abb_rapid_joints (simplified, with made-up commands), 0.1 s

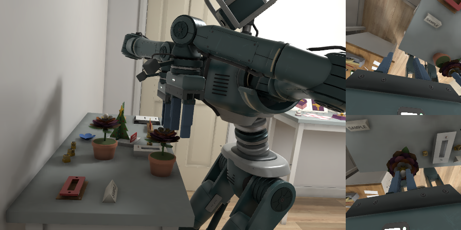R joints 101 4 -90 109 -79 87 -72, 297 65 161, 1 0 -100, -5 -100 0, 15. L joints 105 75 -86 126 -76 103 -125, 339 304 207, 0 0 -100, 4 -100 0, 55. Torso joints 394. Base. Camera 564 918 367, -31 -93 -20, -95 30 9
T_ROB_R: MoveAbsJ [101.2,3.8,-89.7,109.1,-79.4,87.4,-72.1], v10, fine, tool0;
T_ROB_R: g_MoveTo 15.0;
T_ROB_L: MoveAbsJ [104.9,74.9,-86.2,125.7,-76.1,102.6,-125.3], v10, fine, tool0;
T_ROB_L: g_MoveTo 54.8;
Set_torso [394.4];
Set_base [0.0,0.0,0.0];

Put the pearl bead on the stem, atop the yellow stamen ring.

T_ROB_R: MoveAbsJ [100.8,3.8,-90.1,109.2,-79.9,87.1,-72.0], v40, fine, tool0;
T_ROB_R: g_MoveTo 13.2;
Set_base [-0.1,0.0,0.0];
